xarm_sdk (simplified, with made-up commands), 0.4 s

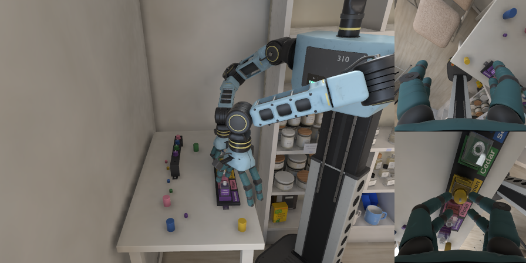R 319 -290 92, 0 0 -100, -96 28 0, 29, tips 18 -22 131, 19 23 131, -19 22 131, -19 -22 131. L 520 0 242, 0 0 -100, 0 -100 0, 112, tips 19 66 131, 19 -66 131, -19 -66 131, -19 66 131. Base. Camera 958 430 741, -51 -73 -46, -81 59 -4
right.set_servo_cartesian([319.2, -290.4, 91.6, 180.0, -0.1, -106.5])
right.set_gripper_position(219)
right.move_thumb(18.4, -22.5, 131.4)
right.move_index(18.6, 22.5, 130.8)
right.move_middle(-18.6, 21.9, 131.0)
right.move_ring(-18.6, -21.9, 131.2)
left.set_servo_cartesian([519.9, 0.1, 242.4, -179.9, 0.1, 0.0])
left.set_gripper_position(850)
left.move_thumb(18.6, 66.1, 131.0)
left.move_index(18.6, -66.1, 131.0)
left.move_middle(-18.6, -66.1, 131.0)
left.move_ring(-18.6, 66.1, 131.0)
base.move(0.0, 0.0, 0.0)

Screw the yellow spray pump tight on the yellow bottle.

right.set_servo_cartesian([301.3, -295.0, 92.0, 180.1, 0.2, -43.3])
right.set_gripper_position(215)
right.move_thumb(18.4, -22.4, 131.4)
right.move_index(18.6, 22.4, 131.6)
right.move_middle(-18.6, 21.9, 131.1)
right.move_ring(-18.6, -22.3, 131.2)
left.set_servo_cartesian([519.9, 0.0, 242.4, -180.0, 0.2, 0.0])
base.move(0.0, -0.1, 0.0)
